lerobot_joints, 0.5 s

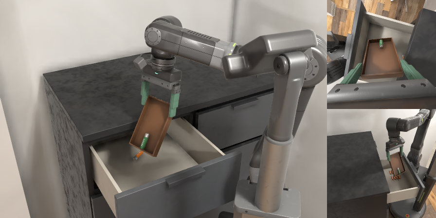R joints -84 1 78 9 97 111, 122 332 292, -15 7 -99, 42 91 0, 100. Torso joints 519. Camera -800 38 841, 83 25 -50, 28 -96 -1
{"j1.pos": -84.3, "j2.pos": 1.2, "j3.pos": 78.5, "j4.pos": 9.2, "j5.pos": 97.1, "j6.pos": 110.9, "grip.pos": 90, "t1.pos": 519.2}

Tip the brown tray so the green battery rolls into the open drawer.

{"j1.pos": -102.9, "j2.pos": 8.0, "j3.pos": 86.2, "j4.pos": -8.7, "j5.pos": 92.7, "j6.pos": 128.3, "grip.pos": 78, "t1.pos": 519.2}
